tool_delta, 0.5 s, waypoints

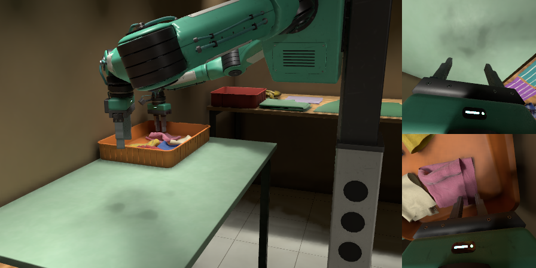R -192 446 1781, 4 100 -3, -79 5 61, 29. L -213 288 1032, 0 100 0, -2 0 -100, 80. Base. Camera 489, 0 26 97, 100 1 0

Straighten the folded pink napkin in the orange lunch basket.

R503473473494501500521 L501500501501500500500 B501500500
